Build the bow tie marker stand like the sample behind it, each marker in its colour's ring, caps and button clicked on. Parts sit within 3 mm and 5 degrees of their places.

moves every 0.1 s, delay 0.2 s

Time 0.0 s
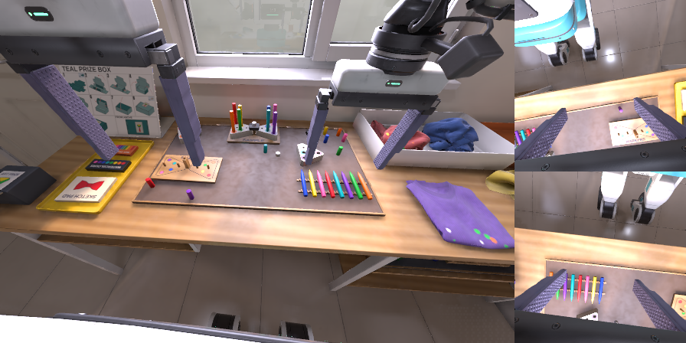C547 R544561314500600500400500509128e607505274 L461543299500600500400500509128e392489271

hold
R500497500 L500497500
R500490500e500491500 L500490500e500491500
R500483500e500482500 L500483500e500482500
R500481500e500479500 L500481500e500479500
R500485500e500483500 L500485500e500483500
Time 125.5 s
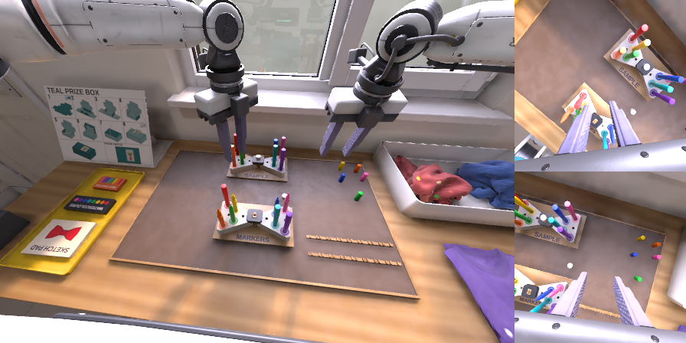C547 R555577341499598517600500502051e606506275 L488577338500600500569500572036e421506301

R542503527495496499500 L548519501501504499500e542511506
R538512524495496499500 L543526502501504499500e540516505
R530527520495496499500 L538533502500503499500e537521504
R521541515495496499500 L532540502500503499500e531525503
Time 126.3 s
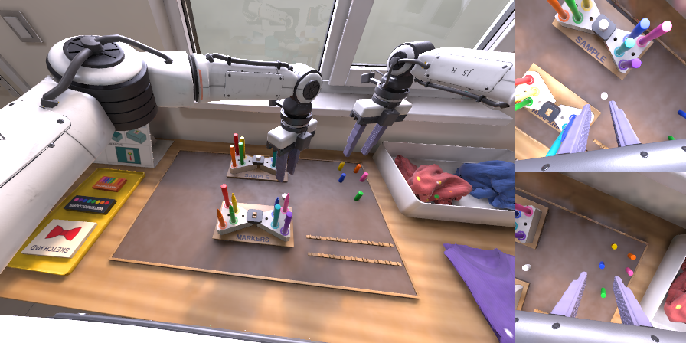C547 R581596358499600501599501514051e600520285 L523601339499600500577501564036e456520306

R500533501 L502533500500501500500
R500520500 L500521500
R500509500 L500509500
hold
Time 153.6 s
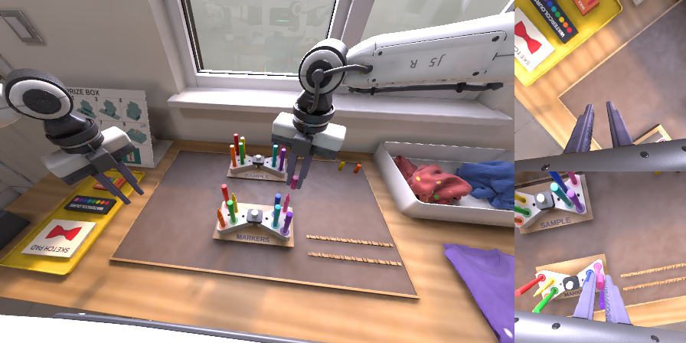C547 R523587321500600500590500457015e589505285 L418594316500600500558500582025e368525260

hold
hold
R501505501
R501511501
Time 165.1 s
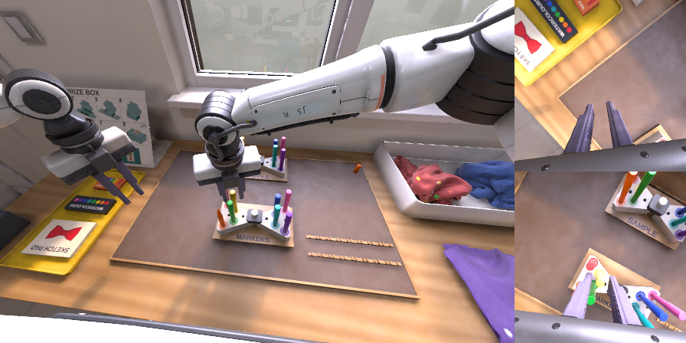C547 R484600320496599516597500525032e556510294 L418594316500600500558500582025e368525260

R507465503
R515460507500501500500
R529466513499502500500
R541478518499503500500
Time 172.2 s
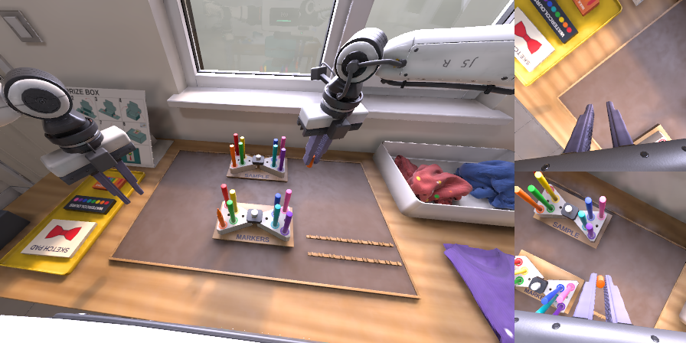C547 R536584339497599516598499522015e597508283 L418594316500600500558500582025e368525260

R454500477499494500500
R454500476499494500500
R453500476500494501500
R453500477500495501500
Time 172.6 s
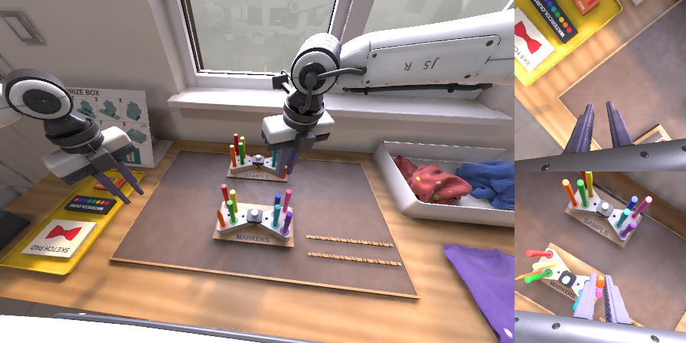C547 R515585328496599516595499530015e586505287 L418594317500600500558500582025e368525260

R454500477500495500500
R454501477500495500500
R455502477500496501500
R459503479500497501500e464498500
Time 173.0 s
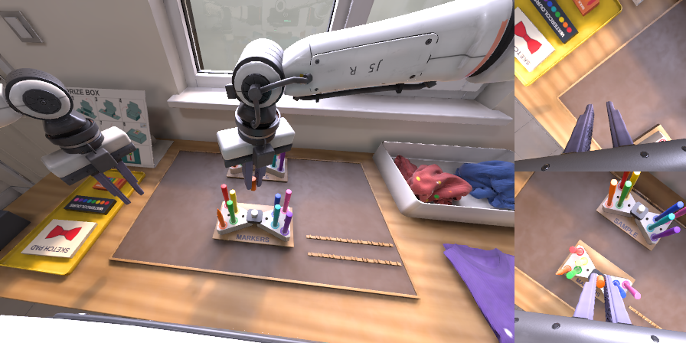C547 R495585318495599515593499538015e570504290 L418594316500600500558500582025e368525260

R469506484
R480508490
R491506496
hold
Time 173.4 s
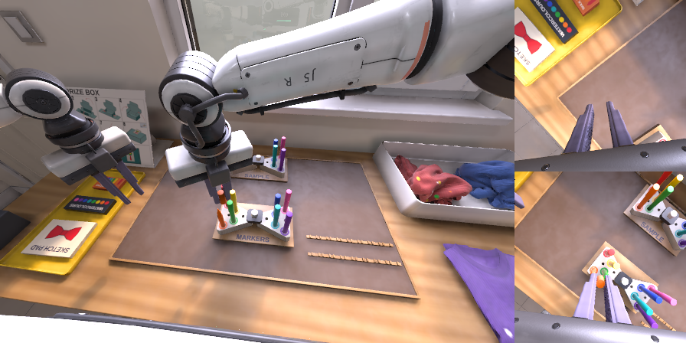C547 R478586309494599515591499542015e555503291 L418594316500600500558500582025e368525260

R500500500
hold
R500501500
R500506500
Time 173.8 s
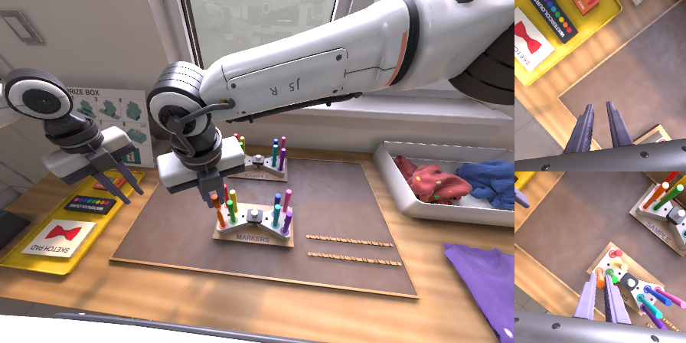C547 R475588308493599515591500542015e553504291 L418594316500600500558500582025e368525260

R500512500
R500515500
R500516500
R500517500
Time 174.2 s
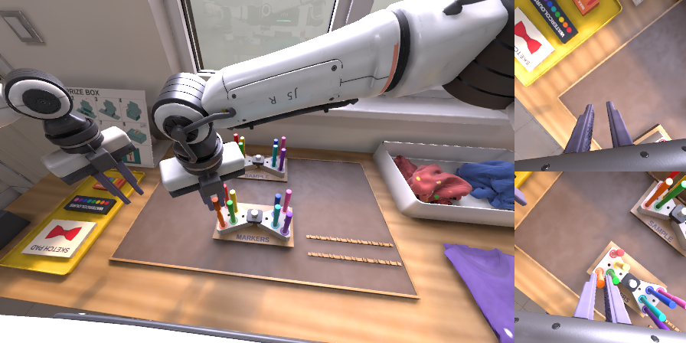C547 R475591308493599515591500542015e553505291 L418594316500600500558500582025e368525260

R500516500
R500512500
R499508499
R500504500
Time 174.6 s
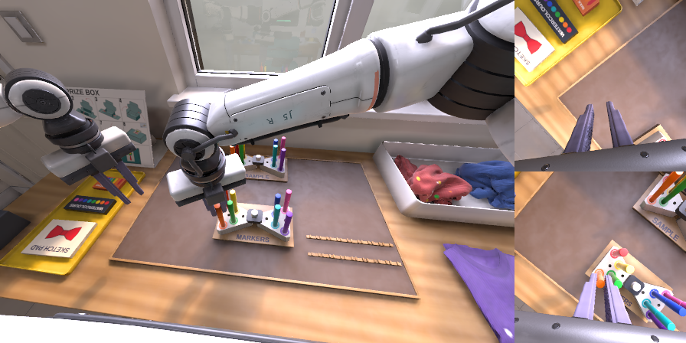C547 R475598308493599515591500542015e552508292 L418594316500600500558500582025e368525260

hold
hold
hold
R500501500500500500510
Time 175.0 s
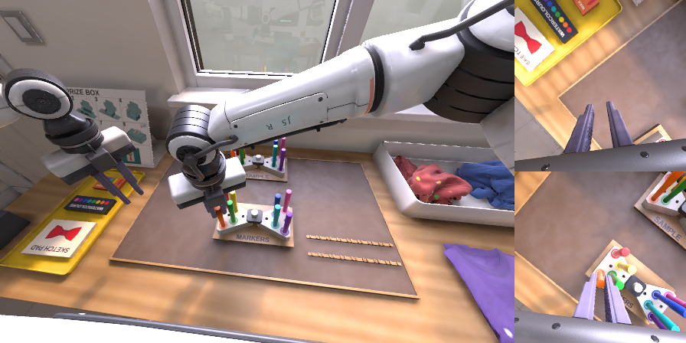C547 R475599308493599515591500542015e551509293 L418594316500600500558500582025e368525260

R500501500500500500506
hold
hold
R500499500
R500492500
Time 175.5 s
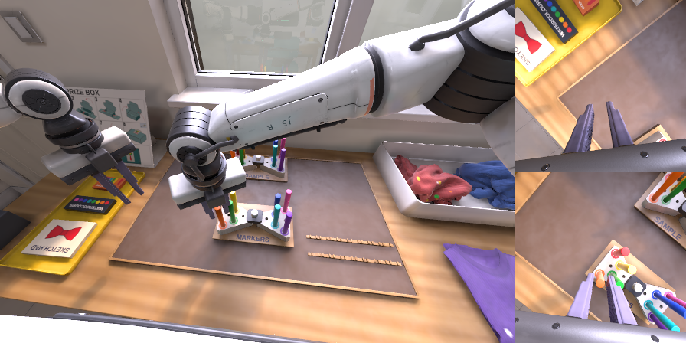C547 R475600308493599515591500542025e551509293 L418594316500600500558500582025e368525260

R500484500
R500481500
R500483500
R500490500
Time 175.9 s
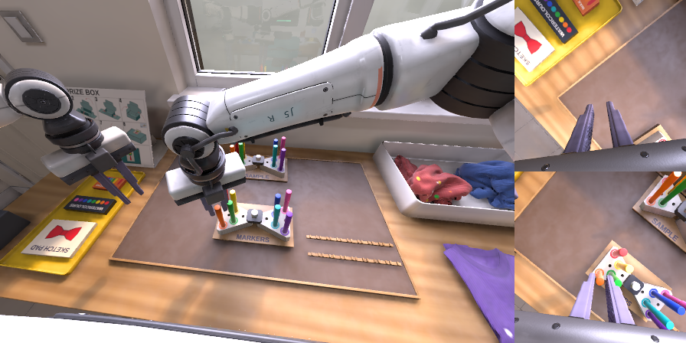C547 R475595308493599515591500542021e552508292 L418594316500600500558500582025e368525260

hold
R500500500
hold
R500500500500500500479
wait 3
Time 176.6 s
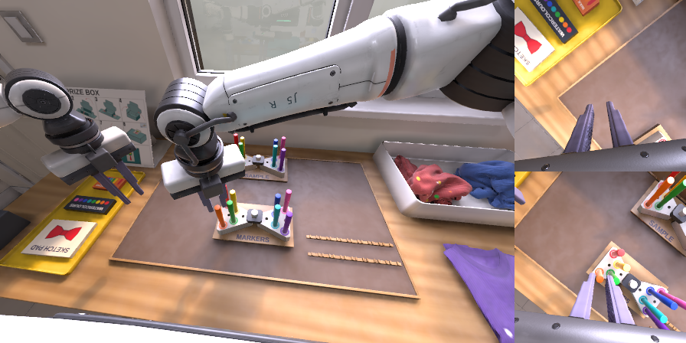C547 R475591308493599515591500542021e553506292 L418594316500600500558500582025e368525260

hold
hold
R500500500499500500500
R500496500497500499500
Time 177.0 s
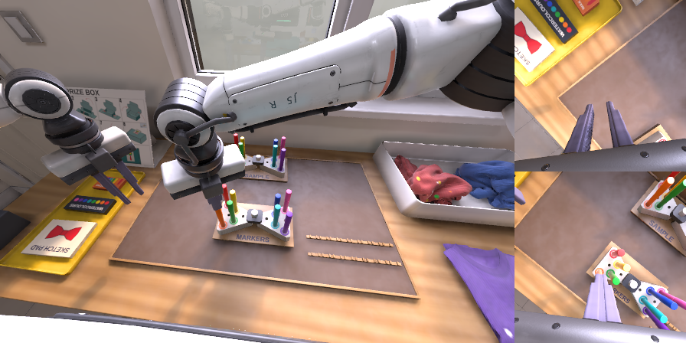C547 R475591308493599515591500542000e553506292 L418594316500600500558500582025e368525260

R500493500495500497500
R500494500493500496500
R500498499491500496500
R500505500492500497500
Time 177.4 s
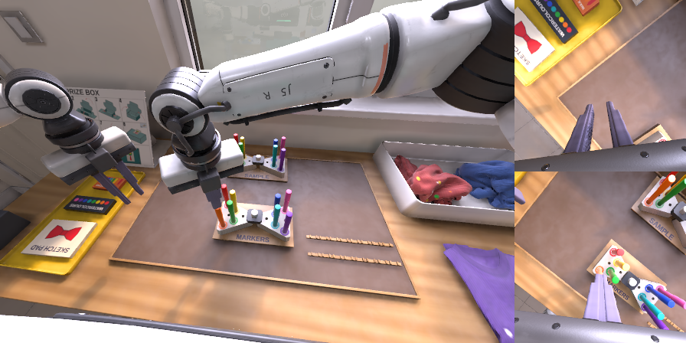C547 R475590308496599510591500542000e552506292 L418594316500600500558500582025e368525260

R500510500495500498500
R500511500
R500510500
R500510500
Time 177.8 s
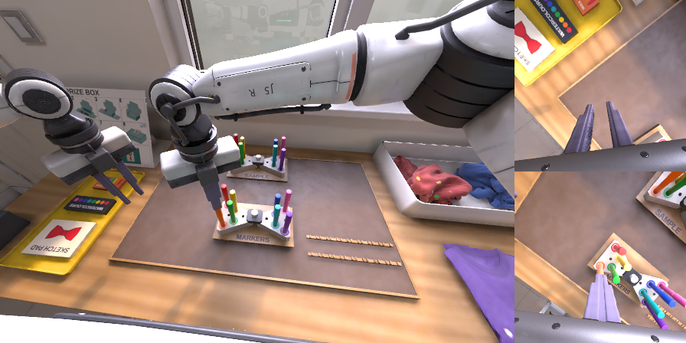C547 R475592308500600500591500542000e548511293 L418594316500600500558500582025e368525260

R500510500
R501514500
R501516500
hold
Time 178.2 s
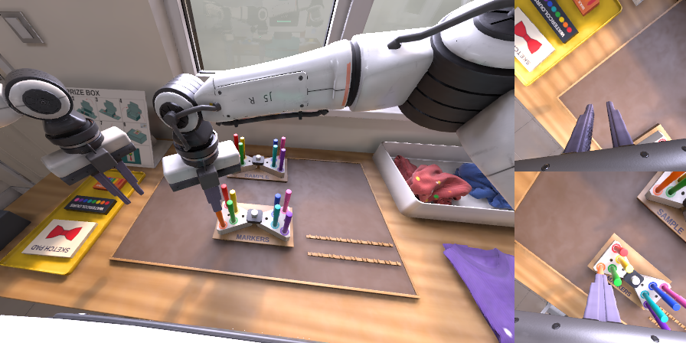C547 R475594308499600500591501542000e548512294 L418594317500600500558500582025e368525260

R502517499
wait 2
R502505500
R505495501
R515493507
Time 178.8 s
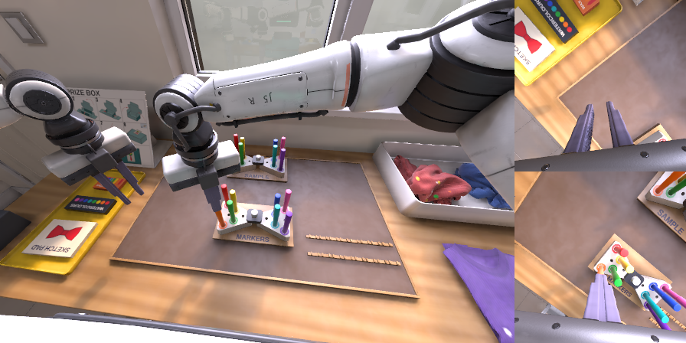C547 R475594308499600501591501542000e548512294 L418594317500600500558500582025e368525261

R525495511
R520502509
R507508504
R500510500
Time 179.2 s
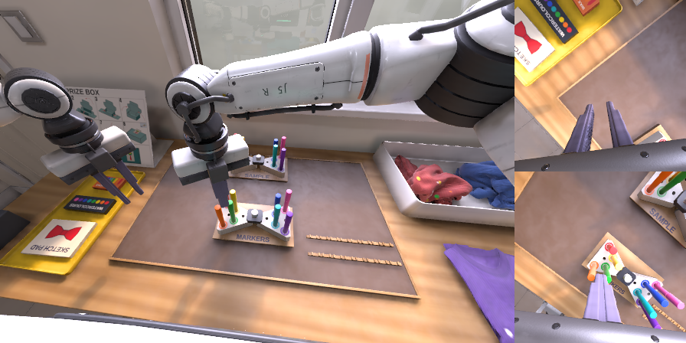C547 R481592310500600500591500542000e553511294 L418594317500600500558500582025e368525260

R500510499
R501514500
R501517500
hold
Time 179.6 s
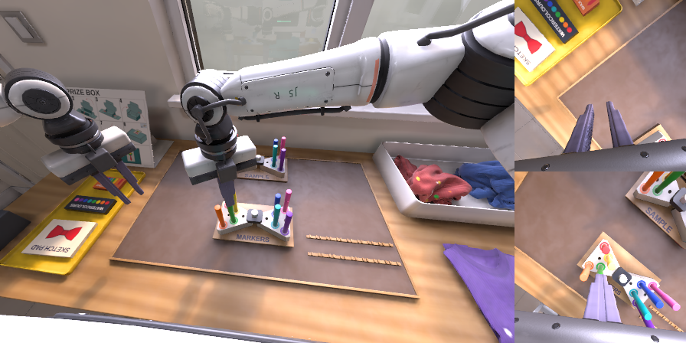C547 R482594312499600501591501542000e555512294 L418594317500600500558500582025e368525260

hold
hold
R501505499
R502495501
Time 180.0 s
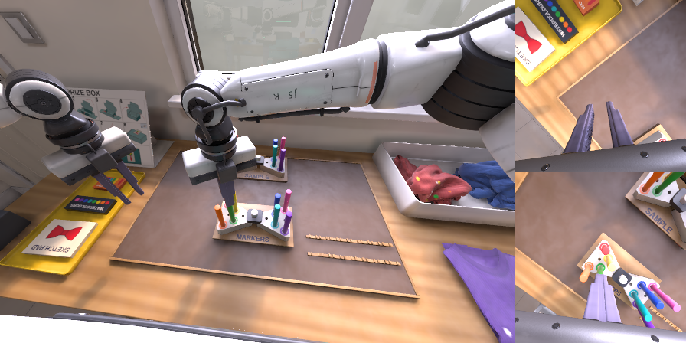C547 R482594312499600501591501542000e555512295 L418594317500600500558500582025e368525260

R502493516
R503495529
R502503521
R500508508
